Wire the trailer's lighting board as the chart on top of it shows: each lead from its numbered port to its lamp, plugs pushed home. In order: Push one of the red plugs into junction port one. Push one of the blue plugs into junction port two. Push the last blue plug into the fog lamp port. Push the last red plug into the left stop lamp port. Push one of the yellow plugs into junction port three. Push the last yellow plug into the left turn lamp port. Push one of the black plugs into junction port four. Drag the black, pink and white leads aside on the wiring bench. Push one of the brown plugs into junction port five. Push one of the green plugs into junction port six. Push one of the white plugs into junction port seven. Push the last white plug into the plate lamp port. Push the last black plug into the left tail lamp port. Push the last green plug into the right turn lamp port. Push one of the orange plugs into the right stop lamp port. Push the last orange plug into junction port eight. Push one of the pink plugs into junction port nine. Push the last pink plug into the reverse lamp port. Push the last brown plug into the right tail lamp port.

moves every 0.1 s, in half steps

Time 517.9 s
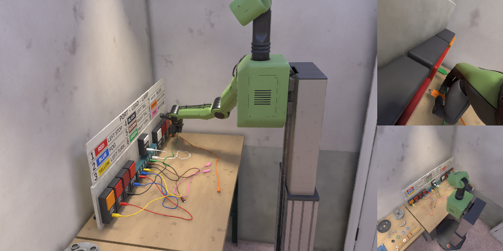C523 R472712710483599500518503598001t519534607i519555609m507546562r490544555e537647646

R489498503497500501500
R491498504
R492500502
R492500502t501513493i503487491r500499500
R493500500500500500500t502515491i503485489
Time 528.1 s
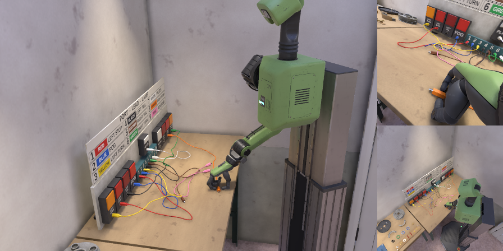C523 R529724581496596473400496501010t518529606i518564608m507544574r490540566e614647625

Rt499503501i500494500
Ri500494500
Rt499502501i500495500
Rt500503501i501494500
Rt499500500i501498499
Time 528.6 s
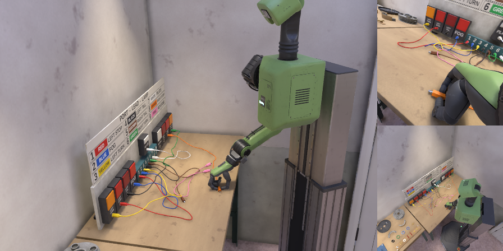C523 R529724581496596473400496501004t518532606i518557609m507544574r490540566e614647625

R500500500t500503498i501496497m500500498r500500498
R500494500t500506497i501494495m500500497r500500497
R498482499t500507497i501493496m500500497
R500472500t500505499i501494498m500500497r500500497
R500466500497498501500t500502499i501496499m500500497r500500497
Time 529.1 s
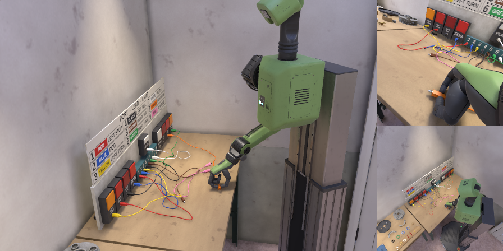C523 R529721581497596473400497500002t518533606i519556608m507544570r490540562e614645627

R500466500m500500497
R500470500500498500500m500500497r500501497
R500476500500498500500m500500497
R500488500
R501496498
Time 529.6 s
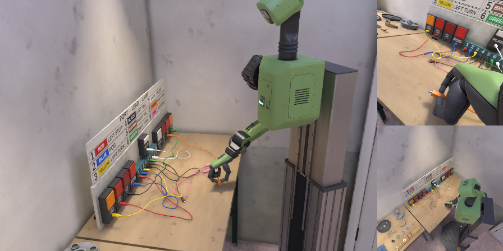C523 R529714581497596472400497498002t518533606i519557608m507544566r490541558e613642632

hold
hold
B500500499
B501500491
B504500475
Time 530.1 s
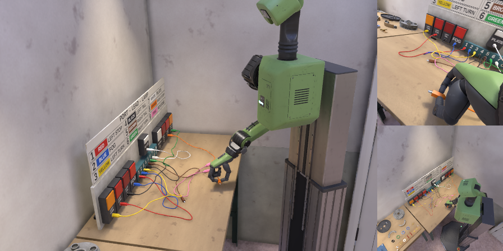C523 R529714582497596472400497500002t518533606i519557608m507544565r490541558e614642632

B507500458
R499500502 B508500444
B509499436
B510499434
B510499438
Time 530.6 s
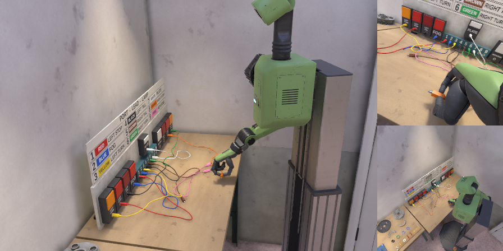C523 R533714596491596473403497522002t518533606i519557608m507544565r490541558e626641627

B508500446
B506500458
B504500474
hold
R498500499
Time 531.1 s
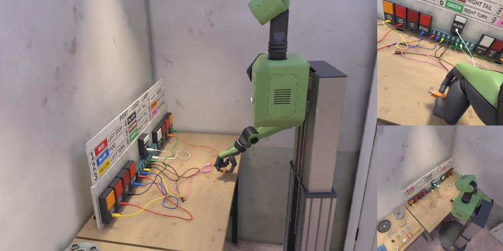C523 R537714603488596474406497533002t518533606i519557608m507544565r490541558e633641621

hold
hold
hold
R492490505
R482480510503500499500t501505497i501494497r500501500
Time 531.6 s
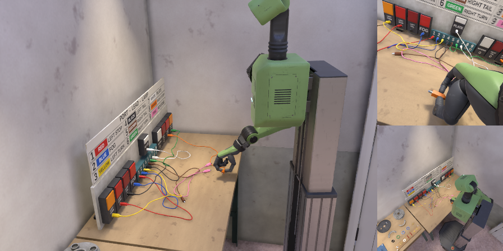C523 R535712603488596475406497533002t518534606i519557608m507544565r490541558e633642622

R473470516505500496500t501509495i501491495r500501499
R466460521505502496500i501490495m500501499
R460454527508504495500t501510495i502489495m500501498r500501498
R456450532509508496500
R454450540510512495500t501511494
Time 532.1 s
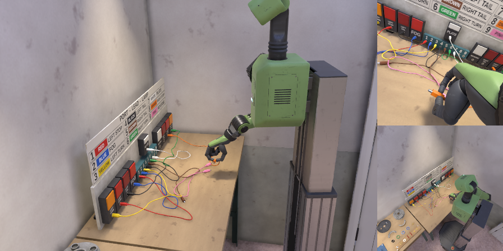C523 R525701611491598481407498537001t519534606i521556609m507545564r490543556e623642635

R451452545512518496500m500500499
R447456554512526496500
R443458561511534497500t501513492i500487492
R440462566509542501500t501512493i500488493
R437468567505546503500t501514491i501486491
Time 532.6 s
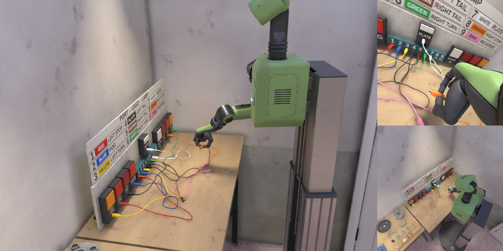C523 R510689627489599493423496563001t519534606i519556609m507545563r490543556e605645645

R436476564500550504500t501516490i502485490
R437486559496550507500t502518489i504483489
R439494552491550506500t502520487i504481487
R441498545489548507500t502522485i505480485
R442500539487548506500
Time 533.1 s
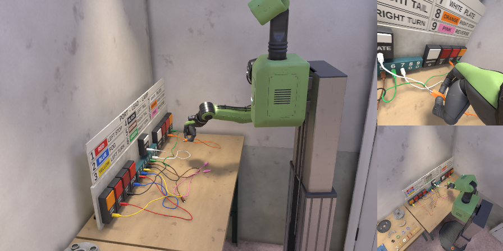C523 R493687641480598493460499592001t519534606i519556609m507545563r490543556e586655641

R445502534485548505500t502520487i504481487
R447502528483546504500t502522485i505480485
R447500524485546502500
R446498518483546501500t502520486i505481486r500500499
R444500514481546500500t502517489i504484489
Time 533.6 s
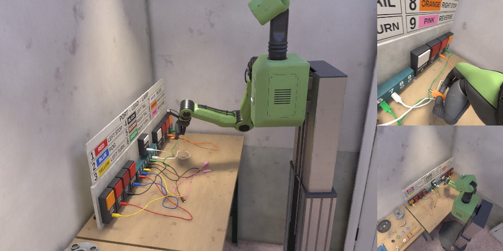C523 R478688647474596487504515599001t519534607i518556609m507545563r490543556e563660634

R438512508479546499500t502519487i504482487
R436528505478540498500t502521486i505480486
R441554503482526498500t502522485i505479485
R453576504488510500500
R470580502492502502500
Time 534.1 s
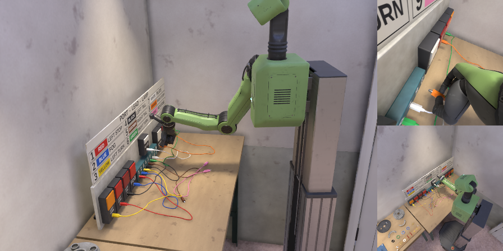C523 R462701647471593478529530591001t519534607i518556609m507545563r490543555e543658625

R483572504495500504500
R492556505498498503500
R497540501499498502500
R500522500
R502508501500500500500t501518488i504483488
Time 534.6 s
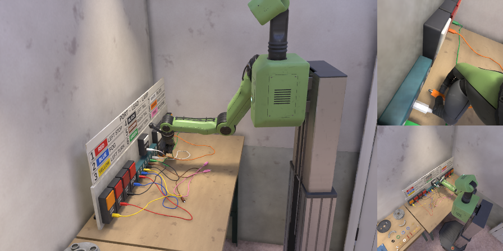C523 R460713647470592476528533590001t519534607i518556609m507545563r490543555e541659623

R502500501t501514491i503487491m500501498r500501499
Rt500510494i502490494
R499498502500498500500m500500499
R492496505502486497500m500500501r500500501
R486494508504474493500
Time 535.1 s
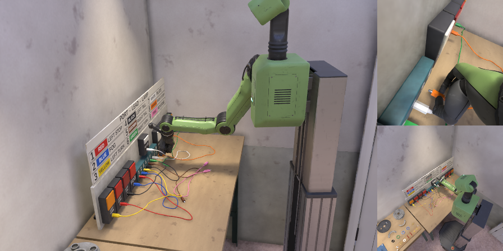C523 R459712648474593475522531592001t519534607i518556609m507545562r490544555e541658623

R484496507503480495500
R485498505
R487500501500500500500
R490500501
R493500500500500500500
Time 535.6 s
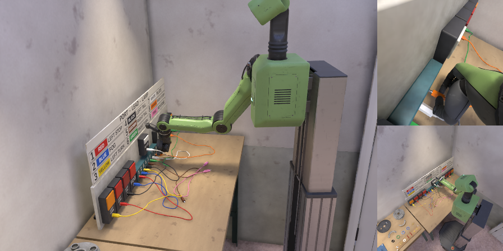C523 R456712649477593473517531594001t518534607i518556609m507546562r490544555e537656623

R492498502
R492498502t502513492i503488492
R493498500t502515490i503485490
Rt503517489i504484488
Rt502519488i504482487
Rt503521486i505480485
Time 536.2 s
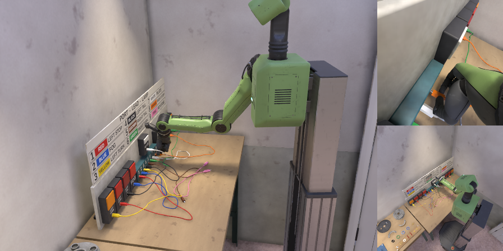C523 R456712649477593473516531594001t518534606i518556609m507546562r490544555e536656623

Rt503522485i505479484
hold
R490498501499500502500
R487498501
R486498500
R483498501
hold
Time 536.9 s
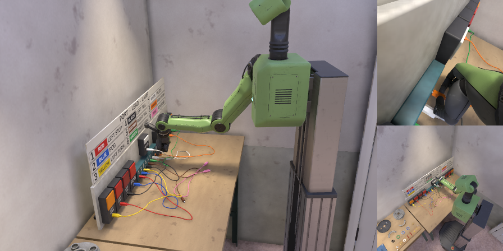C523 R455712649477593472517532593001t517535606i518556609m507546562r490544555e535655623

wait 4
R486496500
R481496500499500502500
R478494501
R478496501
R479494499
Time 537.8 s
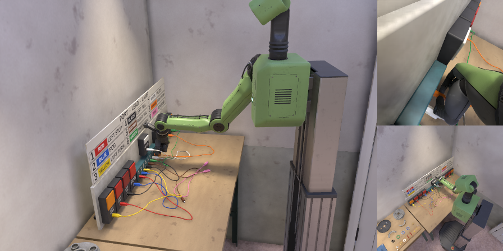C523 R454712649477593472517533593001t517535606i518556609m507546562r490544555e533654622

R478492501t503520486i505478483
R478492501499498502500
hold
hold
R496502500500500500500
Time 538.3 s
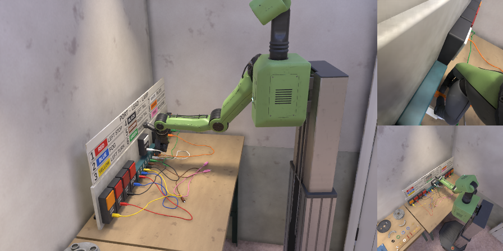C523 R454712649477593471518533593001t516535606i518556609m507546562r490544555e532654622

hold
hold
R494502499
R498502499500500500500
hold
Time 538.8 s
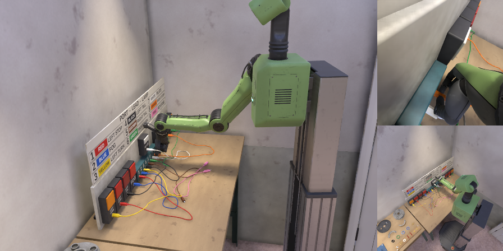C523 R454712649476593472518533593001t517535606i519556609m507546562r490544555e533654622

hold
hold
R498500499500500500500
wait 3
Rt502517489i504482487
R490498501500498500500t501507497i501492496
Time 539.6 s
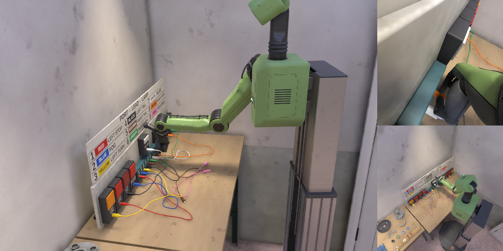C523 R454712649476593472518533593001t517535606i518556609m507546562r490544555e533655622

R481494500499496502500t500499500i500501500
R480492502t500498500i500502500
R486496500t501496500i500503499
Rt500495500i500503499
Rt500492500i499510498m500499505r500498504
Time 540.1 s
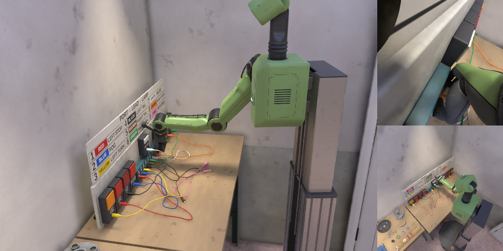C523 R451712649476593471516533593008t517530606i518561609m507546562r490544555e531653622

Rt500496500i499509498m500498507r500497506
Ri499508498m500498507r500498507
Rm499499507r500499506
Rr500499505
Ri500499500m500500504
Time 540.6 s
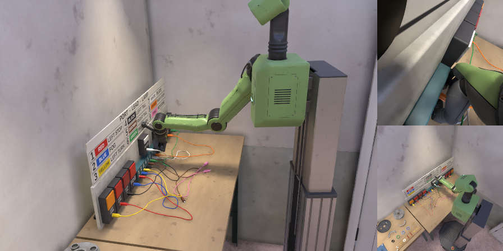C523 R451711649476593471517533593014t517527606i517570607m506543573r490540565e531653622

R502498501i500497501
R510484504503500499500
R519468507506500499500
R532446513508500498500i500499500
R542430519511500497500i500499500
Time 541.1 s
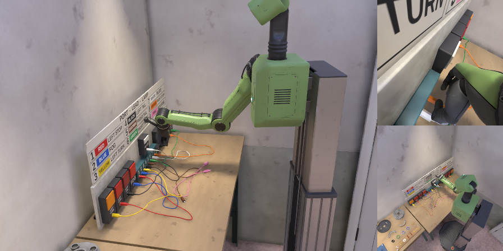C523 R456702652477594476517528595013t517527606i517567608m507543574r490540566e536655625

R551420535520498506500
R560420547528492513500
R565422558535486515500
R565424562540480516500
R565424562545472512500
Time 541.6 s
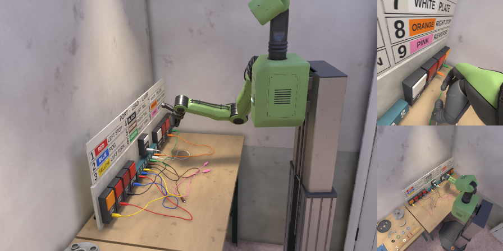C523 R473681668466594502503499600012t517527606i517567608m507543574r490540566e558654642

R564426559548464506500
R554434550547460496500
R544442542546456487500
R530454531543454480500
R519466519540454473500
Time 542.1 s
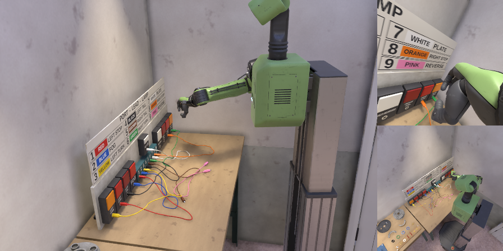C523 R485664681468590529461460583012t517527606i517567608m507543574r490540566e580624668

R509478508534458472500
R500488500525466475500
R496494495521472478500
R495496497518474478500e463426510
R489502491521466473500e442406506
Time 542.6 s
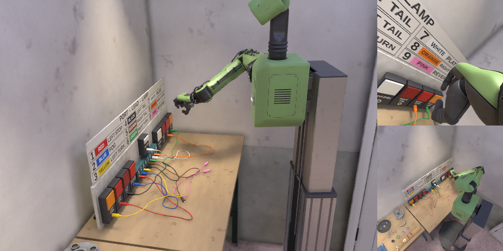C523 R485661681478588542429456555012t517527606i517567608m507543574r490540566e573595676

R481508481527454465500
R473514471527446460500
R468520464523442460500
R463526453514440462500
R462530443507438462500
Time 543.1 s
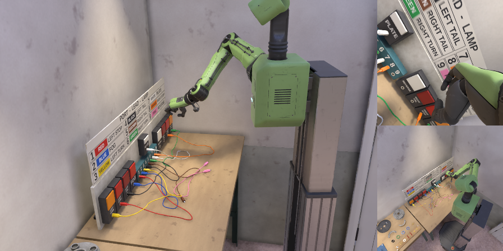C523 R477666672484585550402481501012t517527606i517567608m507543574r490540566e554575673

R467528437501436465500
R473524434493434465500
R484518436487434468500
R495508436482436468500
R504498437481436469500
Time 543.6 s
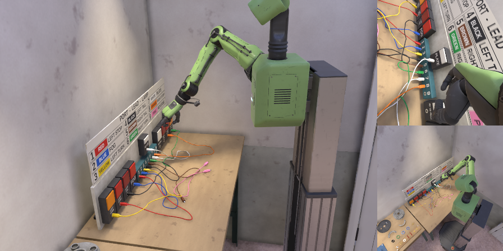C523 R472671653487594533419508443012t517527606i517567608m507543574r490540566e539565665

R515490439479436470500
R526482443479436470500
R535474449480436468500
R542468451478436467500
R547464452478438467500
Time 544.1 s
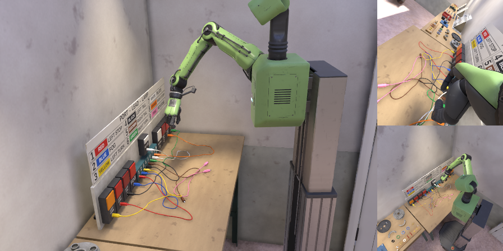C523 R481665638502599510470510405012t517527606i517567608m507543574r490540566e530559658

R547462459482442468500
R545464467483450471500
R539468475485460474500
R531474481489470479500
R518486490494484487500
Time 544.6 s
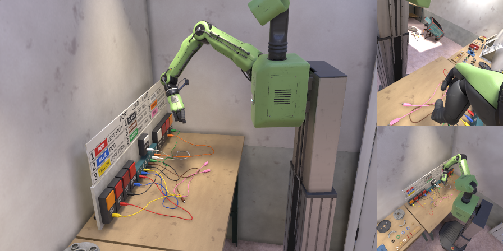C523 R492657630523597502511500401012t517527606i517567608m507543574r490540566e520556649

R508496495498494496500
R503498499
R502498501500500500500
hold
hold
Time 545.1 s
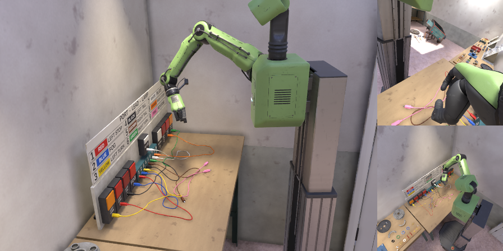C523 R492657630524597502512499401012t517527606i517567608m507543574r490540566e520556648

B494500504
B480500511
B465499520
B457499527
B457499526
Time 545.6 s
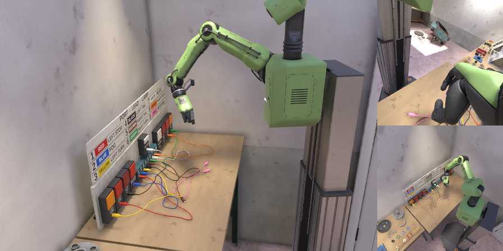C523 R504656624524597503518499402012t517527606i517567608m507543574r490540566e528556644

B466499520
B482500511
hold
hold
hold
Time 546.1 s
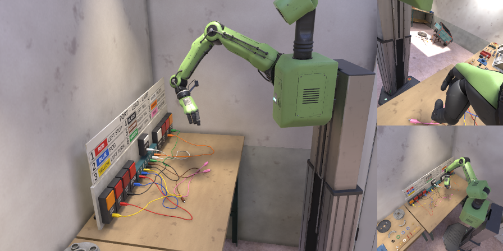C523 R507657621524597504521499402012t517527606i517567608m507543574r490540566e533556641

hold
hold
hold
hold
hold
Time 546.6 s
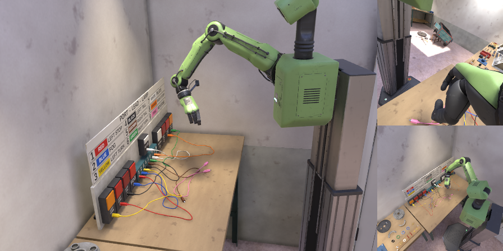C523 R508657621524597504520499402012t517527606i517567608m507543574r490540566e533556642

hold
hold
R501502498
R500510500e500510500
R500522500e500522500
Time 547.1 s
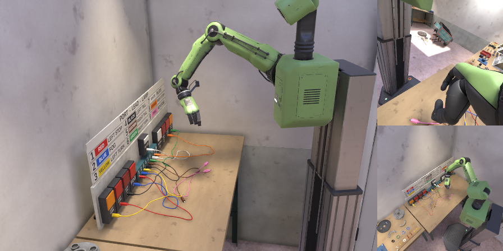C523 R508658621523597504520499402012t517527606i517567608m507543574r490540566e533557642

R498532499e500532500
R500538500e500540500
R500544500e498542499
R498550499e498546499
R498550499e498546499
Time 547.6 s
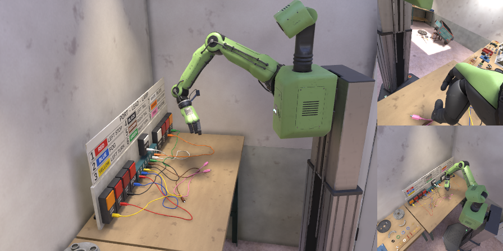C523 R508670621523597504521500402012t517527606i517567608m507543574r490540566e533568642

R498546499e500544500
R498544499e500544500
R499546497e500544500
R499544497e500544500
R498544499e500544500
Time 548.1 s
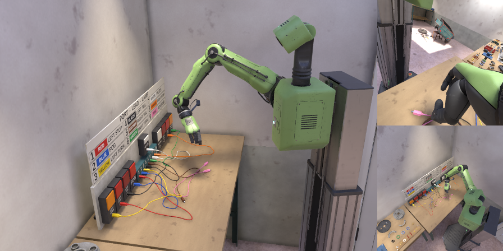C523 R508683621523597505521500402012t517527606i517567608m507543574r490540566e533580641

R498544499e500544500
R500544500e500544500
R500546500e500544500
R498546499e500544500
R498546499e500544500
